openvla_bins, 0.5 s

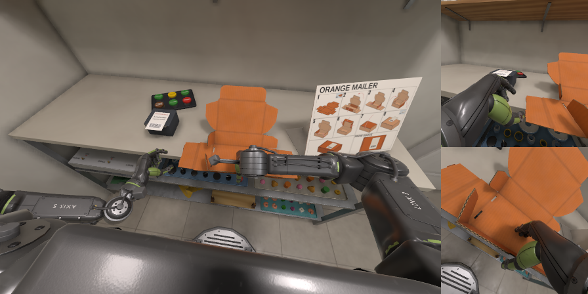R 75 97 582, -2 69 73, 11 -72 68, 79, tips 17 10 127, 21 106 124, 3 102 124, -13 107 122, -28 104 102. L -209 50 576, 56 -14 81, 39 91 -11, 29, tips 15 -17 125, 15 -77 125, 6 -43 74, -10 -40 66, -21 -39 60. Base. Head 8 54. Camera 1408, 0 -60 -80

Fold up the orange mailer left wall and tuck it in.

128 128 128 128 128 128 159 128 141 127 128 128 128 128 126 128 128 128 128 128 128 128 128 128 128 128 128 128 77 128 128 128 128 128 128 128 128 128 128 128 128 128 128 128 128 128 128 128 128
